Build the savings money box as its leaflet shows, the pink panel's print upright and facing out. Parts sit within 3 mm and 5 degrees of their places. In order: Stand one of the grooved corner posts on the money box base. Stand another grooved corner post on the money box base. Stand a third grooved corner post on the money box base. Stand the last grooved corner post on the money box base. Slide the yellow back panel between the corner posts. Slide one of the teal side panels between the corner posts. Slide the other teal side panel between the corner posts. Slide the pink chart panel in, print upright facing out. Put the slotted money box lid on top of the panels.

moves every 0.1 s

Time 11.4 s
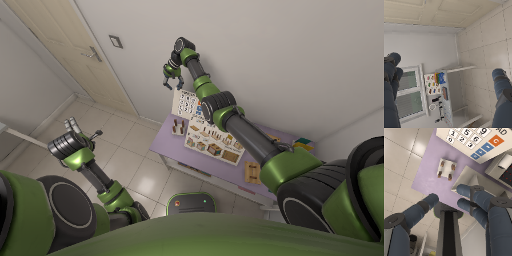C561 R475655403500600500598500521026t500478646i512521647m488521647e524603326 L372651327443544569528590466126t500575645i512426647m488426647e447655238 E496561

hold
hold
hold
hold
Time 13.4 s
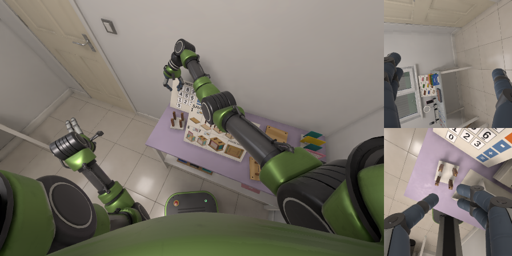C560 R477656408500600500598500522026t500478646i512521647m488521647e526603331 L373653331442544569528590466126t500575645i512426647m488426647e449655242 E496561

R502527498e500526501 L502527498e499528501
R501526498e500525501 L501526499e499528501
R501526498e500525501 L501526499e499527502
R501526498e500524501 L501526499e499527501
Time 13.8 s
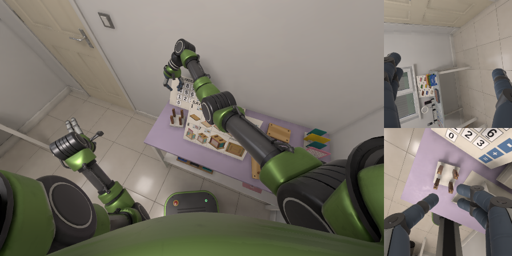C561 R472657405500600500598500522026t500478646i512521647m488521647e522604328 L369654328442544568528590466126t500575645i512426647m488426647e445656239 E496561

R501525499e500524501 L501525499e499527501
R501526499e500524501 L501526499e499527501
R501526499e500524502 L501526499e499528501
R501527498e500525501 L501527499e499528501
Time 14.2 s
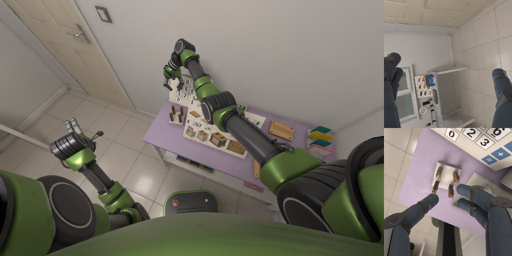C561 R474662403500600500598500521026t500478646i512521647m488521647e523608326 L370658327443544569528590466126t500575645i512426647m488426647e445661237 E496561

R501526498e500525501 L501526499e499528501
R501526498e500525501 L501526499e499527501
R501526499e500525501 L501526499e499527501
R501526499e500525501 L501526499e499528501
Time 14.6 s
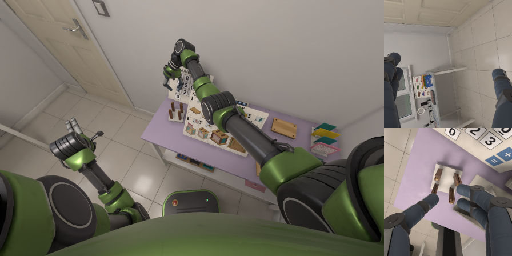C561 R474660401500600500598500521026t500478646i512521647m488521647e523607324 L370656325443544569528590466126t500575645i512426647m488426647e446659235 E496561

R502526499e500526501 L501526499e499528502
R502523499e500526501 L501523499e498528503
R501519498e500524501 L501519499e496527504
R501514498e500517501 L501513499e497520504
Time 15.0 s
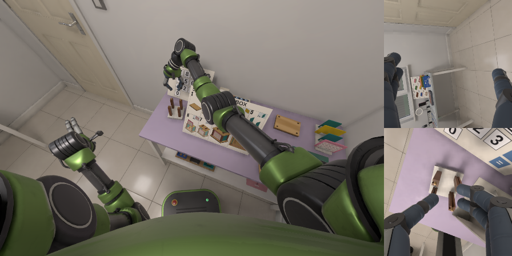C561 R475659401500600500598500522026t500478646i512521647m488521647e524607324 L371655324442544569528590466126t500575645i512426647m488426647e447659235 E496561

Re500509501 L501507499e498512503
hold
L501501499
hold
hold
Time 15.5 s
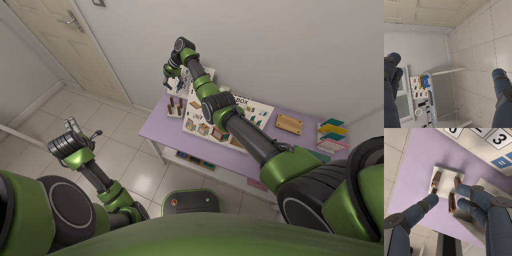C561 R475654404500600500598500521026t500478646i512521647m488521647e524603327 L371650327443544569528590466126t500575645i512426647m488426647e446655239 E496561

hold
hold
R505506497
R510513494
R516522491
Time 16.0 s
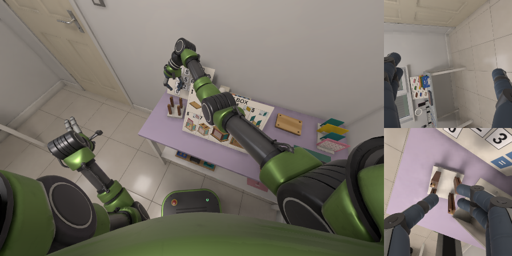C561 R476656403500600500598500522026t500478646i512521647m488521647e524604326 L371651327443544569528590466126t500575645i512426647m488426647e446655239 E496561

R518526490
R517525491
R514522492
R509514494
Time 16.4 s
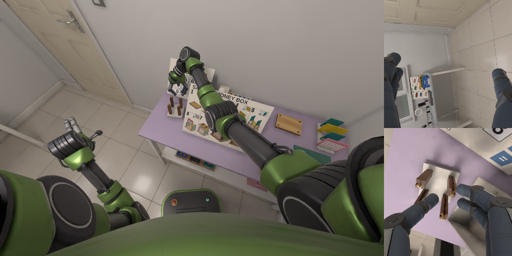C561 R481664401500600500598500521026t500478646i512521647m488521647e527611323 L371651327443544569528590466126t500575645i512426647m488426647e446655239 E496561

hold
hold
hold
hold
R502506499
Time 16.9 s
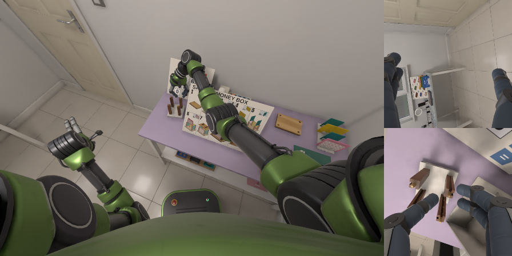C561 R482666400500600500598500521026t500478646i512521647m488521647e528613322 L371651327443544569528590466126t500575645i512426647m488426647e446655239 E496561

R502513500
R502519500
R501521500
R501519499
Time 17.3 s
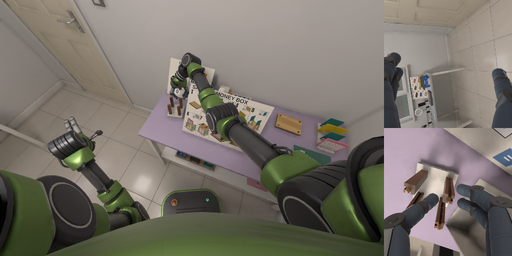C561 R482671400500600500598500521026t500478646i512521647m488521647e528613322 L371651327443544569528590466126t500575645i512426647m488426647e446655239 E496561

R501515498
R501509499501500500500
hold
R501501499
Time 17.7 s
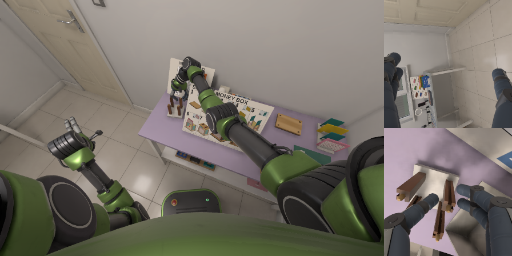C561 R482675400500600500598500522026t500478646i512521647m488521647e528613322 L371651327443544569528590466126t500575645i512426647m488426647e446655239 E496561

hold
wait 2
Rt500505501m500495500
hold
Rt500505500m500494499
